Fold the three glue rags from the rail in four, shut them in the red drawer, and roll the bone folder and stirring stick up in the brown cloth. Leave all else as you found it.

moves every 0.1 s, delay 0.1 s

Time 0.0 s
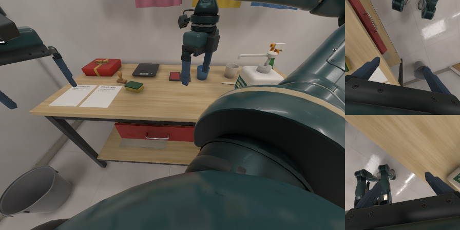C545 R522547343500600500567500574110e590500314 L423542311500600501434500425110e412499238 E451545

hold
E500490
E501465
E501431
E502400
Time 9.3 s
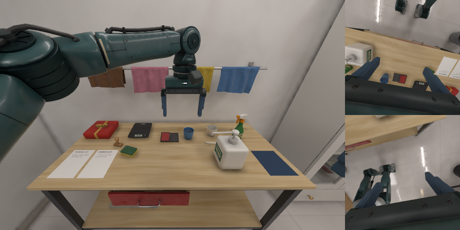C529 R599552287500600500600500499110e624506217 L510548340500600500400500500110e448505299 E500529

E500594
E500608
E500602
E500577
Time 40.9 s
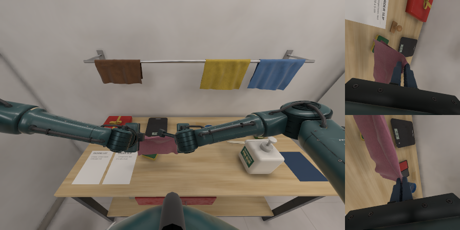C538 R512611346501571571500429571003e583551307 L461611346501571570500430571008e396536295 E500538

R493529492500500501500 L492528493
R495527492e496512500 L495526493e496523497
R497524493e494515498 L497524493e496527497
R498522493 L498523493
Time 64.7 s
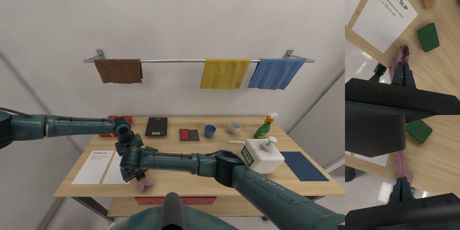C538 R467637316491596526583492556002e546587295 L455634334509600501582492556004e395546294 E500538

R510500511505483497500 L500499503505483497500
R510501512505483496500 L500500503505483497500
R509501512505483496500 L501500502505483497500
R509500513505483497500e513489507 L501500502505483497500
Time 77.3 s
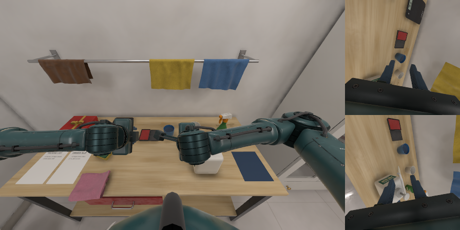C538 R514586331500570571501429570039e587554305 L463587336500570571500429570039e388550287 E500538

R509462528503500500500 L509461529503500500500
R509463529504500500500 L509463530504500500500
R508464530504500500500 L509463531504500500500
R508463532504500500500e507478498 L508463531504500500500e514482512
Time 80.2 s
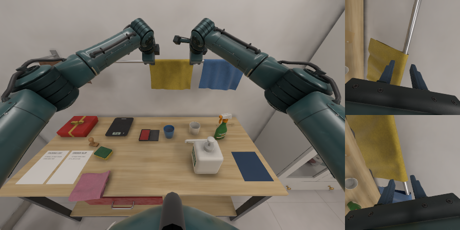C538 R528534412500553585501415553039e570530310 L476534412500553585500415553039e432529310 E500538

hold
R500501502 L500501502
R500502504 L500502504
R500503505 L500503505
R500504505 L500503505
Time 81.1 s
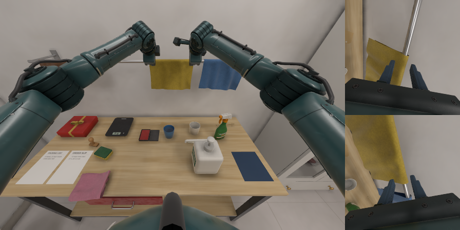C538 R528536416500553585501415553039e567531310 L477536416500553585500415553039e436529310 E500538

R501503505 L500503505
R500503505 L501503505
R500503505 L500503505
R500503505 L500503505
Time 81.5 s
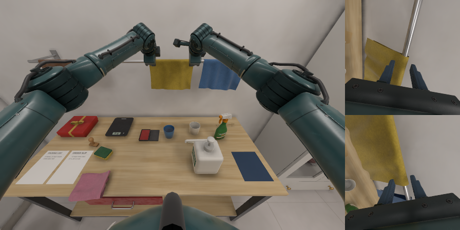C538 R528537418500553585501415553039e565531310 L477537418500553585500415553039e438530311 E500538

R500503505500500499500 L499502505
R500502505 L501503505
R500502505 L501503505
R500503505 L500503505
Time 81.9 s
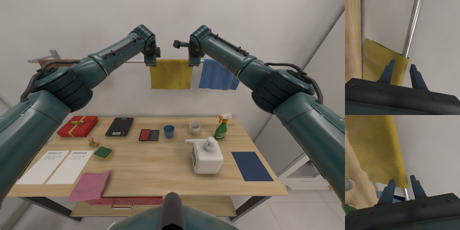C538 R528539420501553585500415553039e562531311 L477539420500553585500415553039e441530311 E500538

R500503506 L500502505
R500503506 L500503505500501499500
R500502505 L500503505
R500503505 L500503505
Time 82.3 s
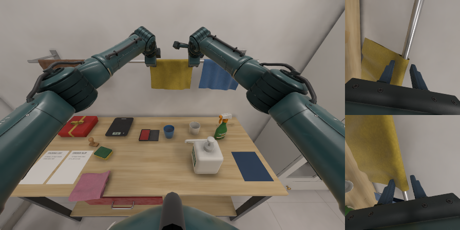C538 R528540422501553585500415553039e559531311 L477540422501553585500415553039e443530311 E500538

R500503505 L501502504
R500502503 L500501503
hold
hold
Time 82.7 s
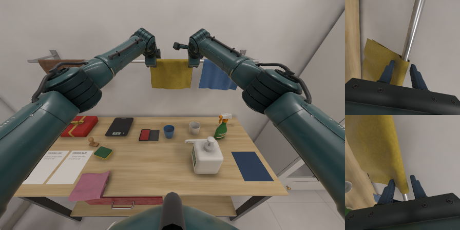C538 R528541423501553585500415553039e557531311 L477540423501553585500415553039e446530311 E500538

L501500500
hold
hold
R500500501500500500497 L500500500500500500497
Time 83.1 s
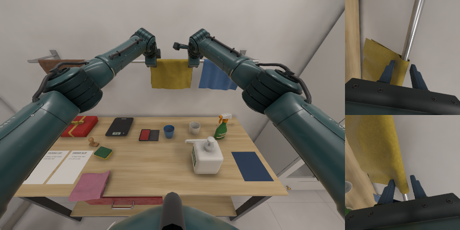C538 R528541423501553585500415553039e557531311 L477540423501553585500415553039e446530311 E500538

hold
R499499500500500500497 L500500500500500500497
hold
R500500500501500500497 L500500500501500500497
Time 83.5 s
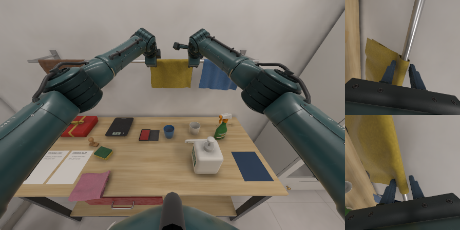C538 R528540424501553585500415553033e556531311 L477540423501553585500415553034e446530311 E500538

hold
R500501500500500500497 L499501500500500500497
hold
R500499500500500500497 L500500500500500500497
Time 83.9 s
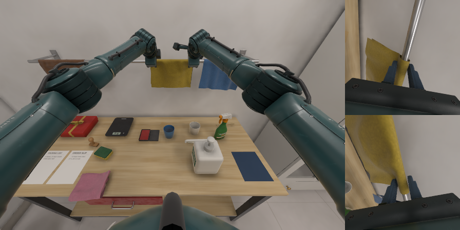C538 R528541424501553585500415553027e557531311 L477540423501553585500415553028e445530311 E500538

hold
R500500500500500500497 L500500500500500500497
hold
R500500500500500500497 L500500500500500500497
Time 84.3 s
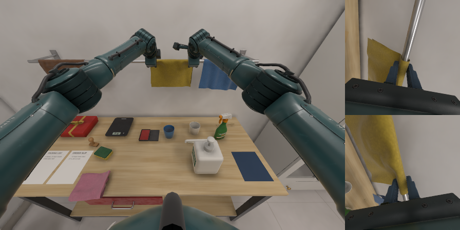C538 R528541424501553585500415553021e557531311 L477540423501553585500415553022e445530311 E500538

hold
R501500500500500500497 L500499501500500500497
hold
hold
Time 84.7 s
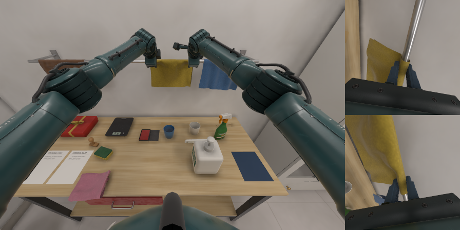C538 R528541423501553585500415553019e557531311 L477540423501553585500415553019e446530311 E500538

hold
hold
hold
hold
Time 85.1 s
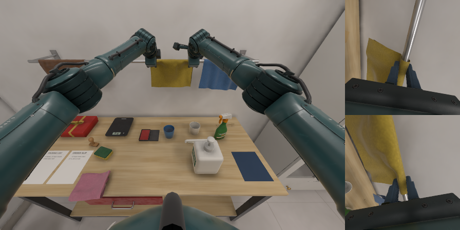C538 R528541423501553585500415553019e557531311 L477541423501553585500415553019e446530311 E500538

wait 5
R500500500 L500499500
R500499499 L500498499
R500498498 L500498499
L500498498500500501497
R500498497 L500497497
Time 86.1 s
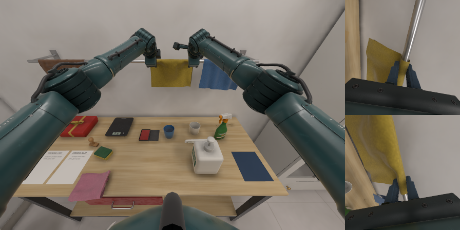C538 R528540423501553585500415553019e558531310 L477540423501553585500415553019e445530311 E500538

R500497497500500500497 L500497497
R500497497 L500497497
R500497496 L500497497
L500496496
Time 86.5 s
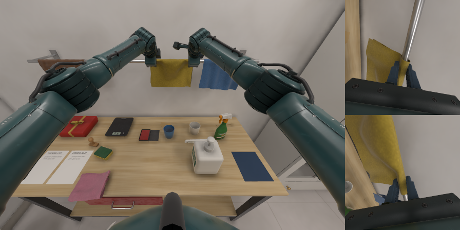C538 R528540422501553585500415553019e559531310 L477540422501553585500415553018e444530310 E500538

R500497496 L500496496
R500497496 L501496496
R500496495 L501496496
L501496495
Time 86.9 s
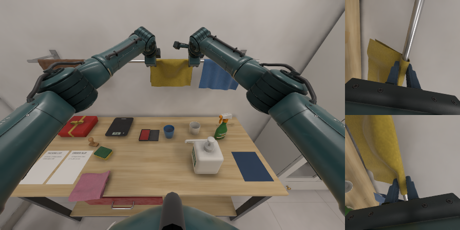C538 R528540422501553585500415553019e560531310 L477540421501553585500415553018e443530310 E500538

R499496495 L500496495
L500496496e495496499
R499497496 L500497497
R499496496 L500496496
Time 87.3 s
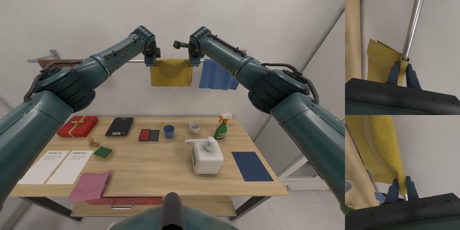C538 R528539421501553585500415553019e561531310 L477539420501553585500415553018e441529310 E500538

R499496495
L500496496
R499496496 L500496496
R499497496
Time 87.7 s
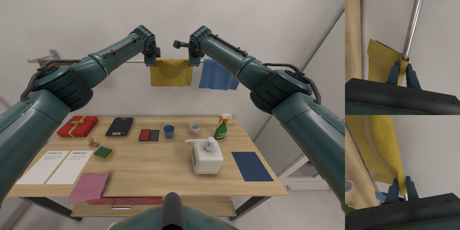C538 R528539420501553585500415553018e562531310 L477538419501553585500415553017e440529310 E500538

R500497497500500500497e505496498 L499498499501500500497
R501500500500500500497 L500501499
R500499499500500500497 L500500499500500500497
R500499499500500500497 L500500498
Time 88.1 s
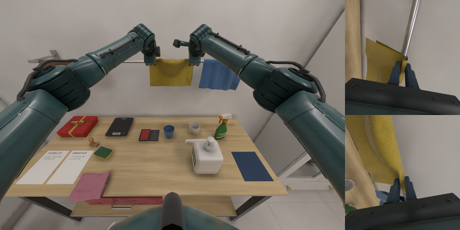C538 R528537419501553585500415553012e564530310 L477537419501553585500415553011e439529310 E500538

R500499499 L500500498500500500497
R500499498500500500497 L500500498
R500499498 L500499498
R500499498500500500497 L500498498
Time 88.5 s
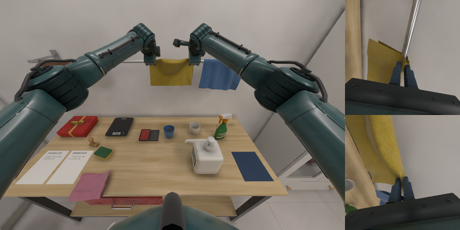C538 R528537418501553585500415553007e565530310 L477537418501553585501415553010e438529310 E500538

R500499498
R500499498 L500499499
R500499498 L500499498
R500499498 L500498498
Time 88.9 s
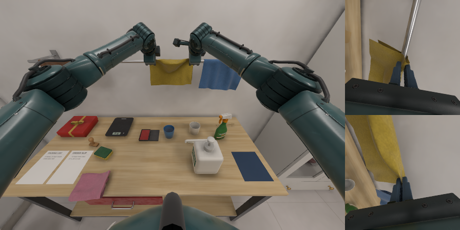C538 R528537417501553585500415553003e565530310 L477536417501553585500415553010e437529310 E500538

R500498498 L500498498
hold
L500500499
hold
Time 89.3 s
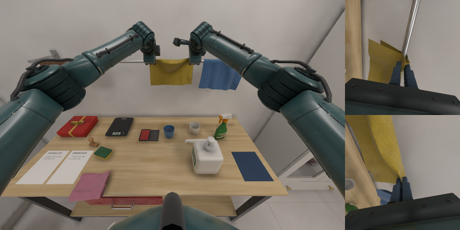C538 R528536417501553585500415553003e566530310 L477536417501553585500415553010e436529310 E500538

hold
hold
hold
hold
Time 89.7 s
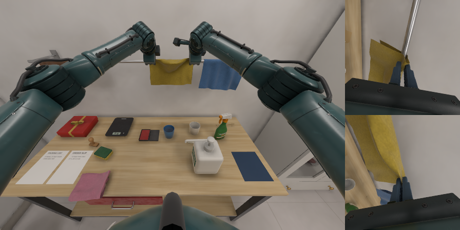C538 R528536417501553585500415553003e566530310 L477536416501553585500415553010e436529310 E500538

hold
hold
hold
R500495497 L500495497499500500497
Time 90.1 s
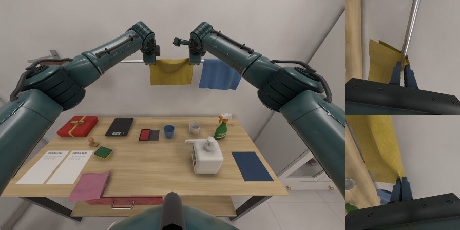C538 R528536417501553585500415553003e566530310 L477536416501553585500415553010e436529310 E500538

R500489493 L500489494
R500483488499500500500 L500483489499500500497
R500480485498500500500 L500481486498500500500
R500480483498500500500 L500480484498500500500
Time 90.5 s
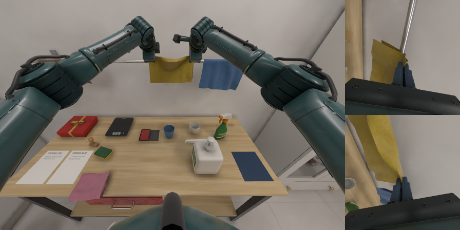C538 R528531413501554584500416554003e568527309 L477531413501554584501416554002e435526309 E500538

R500482482498500500500 L500482482498500500505
R500485481498500500500 L500486481498499500500
R500488481498500501500 L499488481497499499500
R500491480498500501500 L500491480
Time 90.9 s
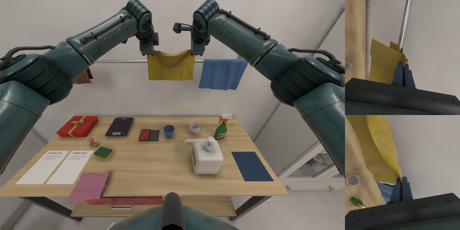C538 R528524406501556583500417556003e572524308 L477524406500556583500417556003e431523308 E500538

R501494479498500500500 L500493479498500500500e486494495
R500497477497500500500 L500497478497500501500e487494495
R500499476497500500500 L500500476496500500500
R500502473497500500500 L500503474496500500500
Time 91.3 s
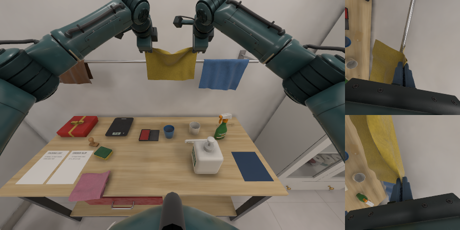C538 R528522396500559581501419559003e578523307 L477522397500559581500419559003e425521306 E500538

R500505471496500500500e516499495 L500505472497500500500
R500508469496500500500e517499494 L500508469496500500500
R500509469496500500500 L500510468496500500500
R500511469496500500500 L500511469496500500500
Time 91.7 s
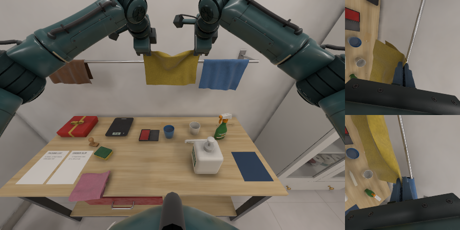C538 R528524384500562578501422562003e585523304 L477524384500563578500422563003e418522305 E500538

R500512471496500500500 L500512471496500500500
R500514474496500500500 L500514474496500500500
R500515477496500500500 L500515477496500500500
R500518479496500500500 L500517479496500500500e491503497
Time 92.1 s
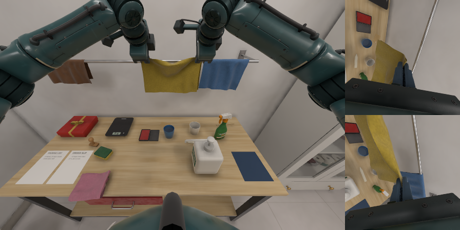C538 R527529372500566575500425566003e589526303 L477529373500566575500425566003e413524303 E500538

R500520480497500500500 L500521480496500500500
R500525481497500500500 L500525481497500500500
R500529483496500500500 L500529483497500500500
R500533484496500500500 L500533484497500500500
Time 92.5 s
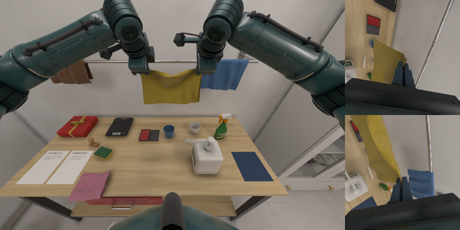C538 R527539364500569572500428569003e593531302 L477539364501570572500428570003e409528302 E500538

R501536485497500500500 L500536485496500500500
R500539486497500500500 L500539486496500500500
R500539488496500500500 L500539488497500500500
R500534491 L500534491497500500500
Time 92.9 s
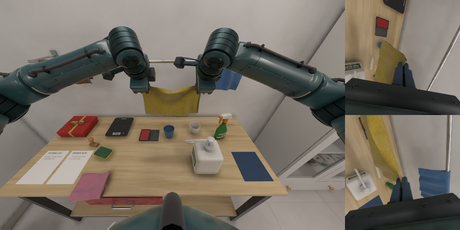C538 R527554358500572569501431572003e596538301 L476554358500573568500432573003e406535302 E500538

R500525494498500500500e504509498 L500525494
R500513497 L500513497e498503499
L500505499
hold
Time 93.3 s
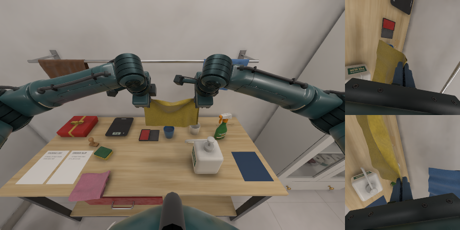C538 R527563356500574567501433574003e598541301 L476563356500574567500433574003e405538301 E500538

hold
R500500500
hold
hold
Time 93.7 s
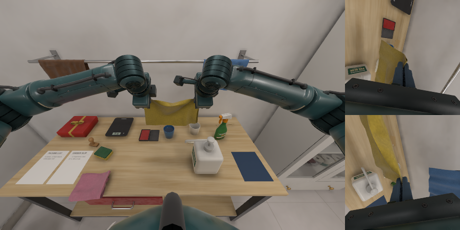C538 R527563356500574567501433574003e598541301 L477563356501575567500433575003e405538301 E500538

hold
hold
B499503500
B496507500
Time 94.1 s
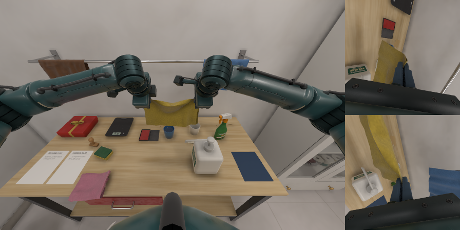C538 R527563356500574567501433574003e597541301 L477563356500575567500433575003e405538301 E500538

B494513500
B491518500
B489523500
B487527500
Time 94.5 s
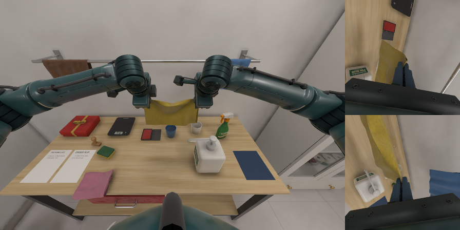C538 R527563356500574567501433574003e596541300 L477563356500575567500433575003e404538300 E500538

B486530500
B484533500
B483535501
B482537501
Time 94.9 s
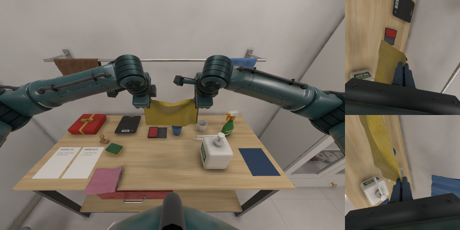C538 R527563356500574567501433574003e595541300 L477563356500575567500433575003e403538300 E500538

B482538500
B481539500
B481538500
B482537500
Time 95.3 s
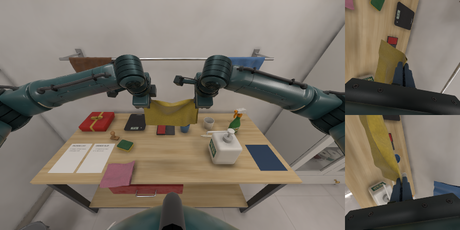C538 R527563356500574567501433574003e595541300 L477563356501575567500433575003e403538300 E500538

B484535500
B485533500
B486529500
B487525500
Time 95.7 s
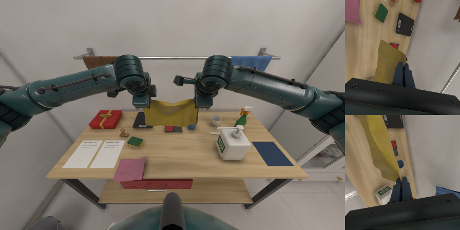C538 R527563356500574567501433574003e596541300 L477563356501575567500433575003e404538300 E500538

B489521500
B492517500
B495512500
B497507501
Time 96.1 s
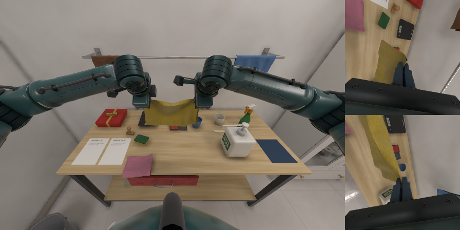C538 R527563356500574567501433574003e597541301 L477563356501574567500433574003e405538301 E500538

hold
hold
hold
hold
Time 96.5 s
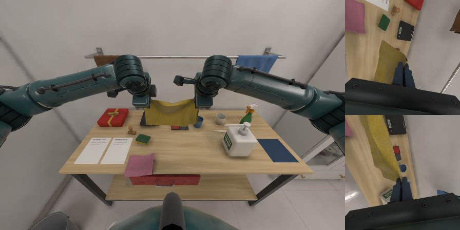C538 R527563356500574567501433574003e597541301 L477563356501574567500433574003e405538301 E500538

hold
hold
hold
hold
